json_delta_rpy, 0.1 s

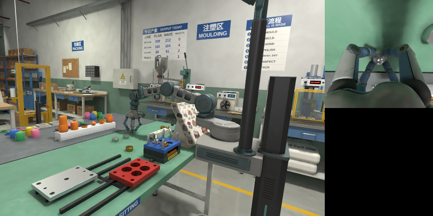R 773 -49 832, 12 -1 -99, 70 71 8, 38, tips 0 -28 157, 28 0 157, 0 29 157, -29 0 157. Base. Camera -150 972 1207, 53 -83 -15, -84 -54 5

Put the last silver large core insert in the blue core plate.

{"arm": {"position": {"x": -9.4, "y": 8.3, "z": 9.8}, "rotation": {"roll": 0.4, "pitch": 0.3, "yaw": -2.5}, "grip": 0.14, "thumb": {"thumb_x": 0.0, "thumb_y": 1.9, "thumb_z": -0.8}, "index": {"index_x": -3.0, "index_y": 0.0, "index_z": -2.0}, "middle": {"middle_x": 0.0, "middle_y": -3.1, "middle_z": -2.0}, "ring": {"ring_x": 3.0, "ring_y": 0.0, "ring_z": -2.0}}}
